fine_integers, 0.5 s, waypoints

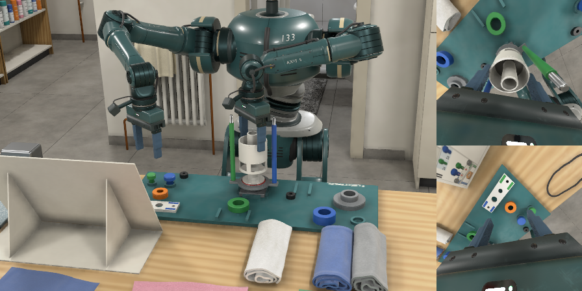R 512 -266 166, 0 1 -100, -59 -81 -1, 73. L 427 3 167, 1 0 -100, -75 -66 0, 77. Base. Camera 2061 303 886, -89 -22 -40, -22 98 -4
51239,-26646,16607,-29816,9658,0,7307,42747,299,16660,-28635,12904,-121,7663,0,0,0

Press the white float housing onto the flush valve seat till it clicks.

51224,-26655,16624,-29817,9658,0,7307,42768,282,12974,-28639,12895,-139,6701,-16,9,0
